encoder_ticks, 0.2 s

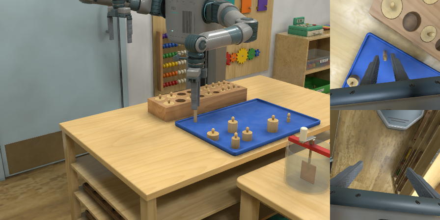R joints 103 32 -84 114 -74 97 -96, 511 -109 1017, 0 0 -100, 0 100 0, 128. L joints 85 52 -86 62 -93 89 -56, 699 533 845, -1 0 -100, -91 -41 1, 34. Torso joints 623. Base. Camera 1993 1497 1432, -70 -62 -35, -66 76 -1
3224,2411,1089,3350,1201,3149,956,128,3015,2639,1072,2754,990,3061,1414,34,623,0,0,2048

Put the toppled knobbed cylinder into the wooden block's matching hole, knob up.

3224,2411,1089,3350,1201,3149,956,128,3008,2640,1072,2756,989,3052,1416,26,623,0,0,2048
